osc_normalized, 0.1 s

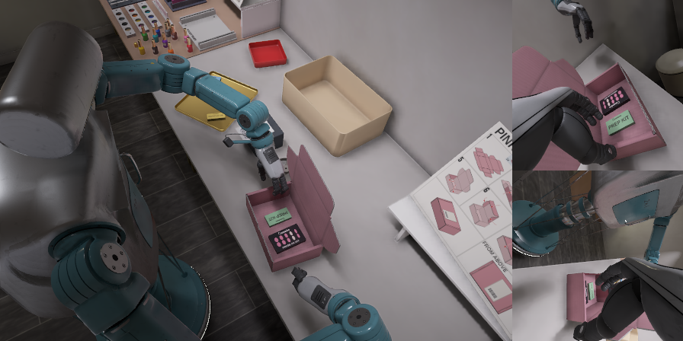R 471 -340 180, 39 30 -87, -58 82 3, 73, tips 15 3 124, 21 91 125, 4 90 125. L 500 2 119, 0 0 -100, -26 96 0, 47, tips 15 -16 125, 21 -78 126, 4 -77 125. Base. Camera 229 -534 1030, 22 53 -81, 93 -38 1

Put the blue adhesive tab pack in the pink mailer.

[0.000, 0.000, 0.000, 0.000, 0.000, 0.000, -0.52, 0.000, 0.000, 0.000, 0.000, 0.000, 0.000, 0.000, 0.000, 0.000, -0.017, 0.123, 0.005, -0.002, 0.000, 0.114, 0.03, 0.000, 0.000, 0.000, 0.000, 0.000, 0.000, 0.000, 0.000, 0.000, 0.000, 0.000, 0.000]
